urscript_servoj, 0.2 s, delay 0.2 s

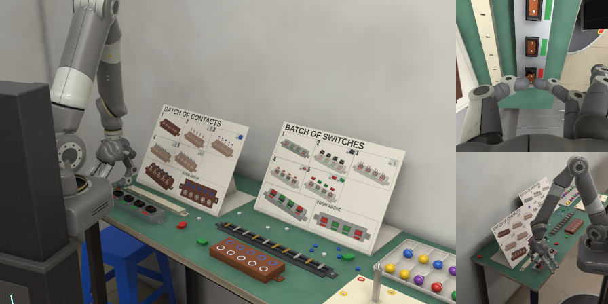R joints 24 21 38 138 -33 33 -133, 397 72 54, -2 1 -100, -93 37 3, 6, tips 0 -17 158, 30 115 165, 0 12 161, -30 116 163. Torso joints 725. Base. Camera -922 -872 760, 87 36 -35, 38 -93 -1
servoj([0.4176, 0.3599, 0.6567, 2.4152, -0.5737, 0.5752, -2.3193])
rq_move(245)
set_thumb([0.000, -0.017, 0.158])
set_index([0.030, 0.115, 0.165])
set_middle([0.000, 0.012, 0.161])
set_ring([-0.030, 0.116, 0.163])
set_torso([0.725])
set_base([0.000, 0.000, 0.0000])

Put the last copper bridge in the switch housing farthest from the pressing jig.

servoj([0.3987, 0.3758, 0.6372, 2.4155, -0.5911, 0.5585, -2.2938])
rq_move(255)
set_thumb([0.000, -0.016, 0.157])
set_index([0.030, 0.116, 0.164])
set_middle([0.000, 0.010, 0.159])
set_ring([-0.030, 0.116, 0.164])
set_base([0.000, 0.000, -0.0001])
